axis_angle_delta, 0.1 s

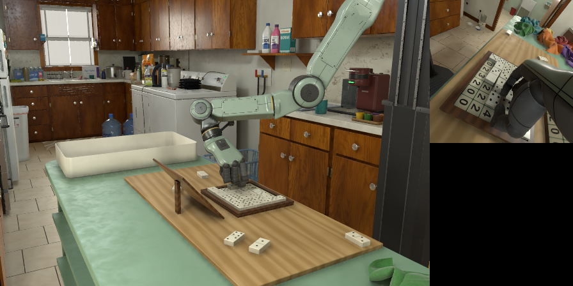R 509 -14 39, -17 -8 -98, -28 96 -3, 11, tips 22 35 129, 24 75 131, 8 54 76, -13 51 67. Camera 816 1125 446, -20 -95 -22, -98 21 0

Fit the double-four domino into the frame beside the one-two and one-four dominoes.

position: 0.2 0.4 -0.4; rotation: 0.02 -0.99 -0.12 0.2; gripper: 0.0; thumb: 0.0 0.4 -0.2; index: 0.0 -0.4 -0.2; middle: 0.0 0.0 0.0; ring: 0.0 0.0 0.0
